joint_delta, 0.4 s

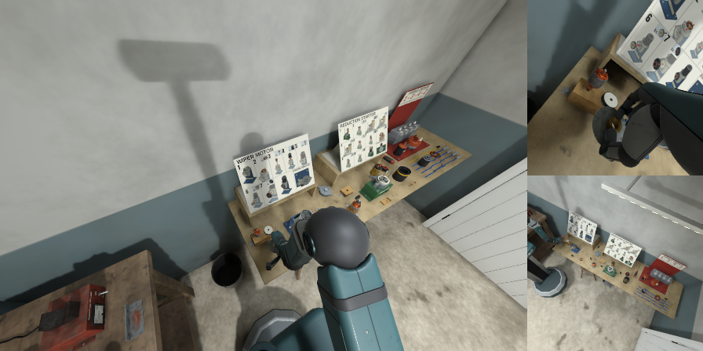R joints -76 52 124 -34 0, 159 459 118, 0 1 -100, 25 97 1, 10, tips 18 29 107, 18 63 108, 6 45 63. Torso joints 834. Base. Head 62 50. Camera -24 242 961, 30 57 -77, 88 -47 0

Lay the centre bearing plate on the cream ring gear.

R549377526595500490t500504498i501494497m500500500 B500500500
